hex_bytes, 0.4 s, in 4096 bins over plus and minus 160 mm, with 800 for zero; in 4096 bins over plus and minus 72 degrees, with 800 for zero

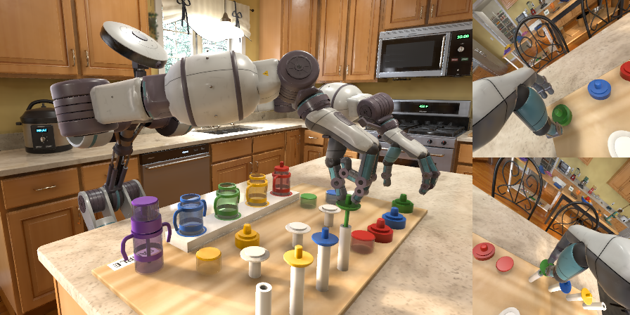R 220 197 590, 1 100 0, 74 0 -68, 0, tips 21 44 153, 24 71 155, 9 54 81. L 509 278 916, 0 100 0, -74 0 67, 80, tips 21 -8 154, 34 -108 155, 9 -108 155. Base. Camera 373, 0 21 98, 100 0 0

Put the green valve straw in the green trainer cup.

8007A24B9800800800FF08008008008008008008008077EE800800800800800800538800800800800800800800800800800800800
